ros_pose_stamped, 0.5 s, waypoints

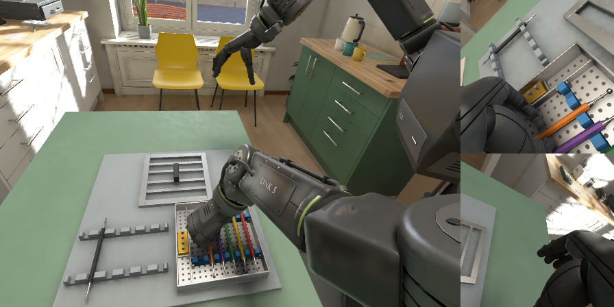R 545 -11 261, 0 0 -100, 100 0 0, 81, tips 13 -10 103, 18 89 104, 3 90 105, -11 90 102, -24 88 86. L 479 298 31, -14 -9 -99, -81 -56 16, 6, tips 12 -26 104, 13 -52 105, 6 -37 57, -8 -34 51, -18 -33 46. Base. Camera 383 572 481, 19 -77 -61, -94 -31 9
right_pose: {position: {x: 0.5450, y: -0.0113, z: 0.2607}, orientation: {x: -0.707, y: -0.707, z: 0.001, w: 0.000}}
right_gripper: {position: 0.0806}
right_thumb: {thumb_x: 0.0125, thumb_y: -0.0104, thumb_z: 0.1033}
right_index: {index_x: 0.0177, index_y: 0.0890, index_z: 0.1043}
right_middle: {middle_x: 0.0033, middle_y: 0.0896, middle_z: 0.1053}
right_ring: {ring_x: -0.0105, ring_y: 0.0899, ring_z: 0.1022}
right_little: {little_x: -0.0237, little_y: 0.0878, little_z: 0.0858}
left_pose: {position: {x: 0.4794, y: 0.2980, z: 0.0307}, orientation: {x: 0.883, y: -0.462, z: -0.041, w: 0.070}}
left_gripper: {position: 0.0061}
left_thumb: {thumb_x: 0.0125, thumb_y: -0.0258, thumb_z: 0.1042}
left_index: {index_x: 0.0130, index_y: -0.0525, index_z: 0.1053}
left_middle: {middle_x: 0.0055, middle_y: -0.0367, middle_z: 0.0572}
left_ring: {ring_x: -0.0085, ring_y: -0.0339, ring_z: 0.0510}
left_little: {little_x: -0.0182, little_y: -0.0330, little_z: 0.0457}
base: {forward: 0.0000, left: 0.0000, turn_left: 0.000}

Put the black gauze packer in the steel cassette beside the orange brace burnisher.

right_pose: {position: {x: 0.5453, y: -0.0116, z: 0.2606}, orientation: {x: -0.707, y: -0.707, z: 0.001, w: 0.000}}
left_pose: {position: {x: 0.4970, y: 0.3078, z: 0.0588}, orientation: {x: 0.883, y: -0.463, z: -0.042, w: 0.069}}
left_gripper: {position: 0.0076}
left_thumb: {thumb_x: 0.0123, thumb_y: -0.0253, thumb_z: 0.1043}
left_index: {index_x: 0.0126, index_y: -0.0537, index_z: 0.1052}
left_middle: {middle_x: 0.0056, middle_y: -0.0377, middle_z: 0.0611}
left_ring: {ring_x: -0.0085, ring_y: -0.0336, ring_z: 0.0536}
left_little: {little_x: -0.0172, little_y: -0.0326, little_z: 0.0494}
base: {forward: 0.0000, left: -0.0001, turn_left: 0.000}
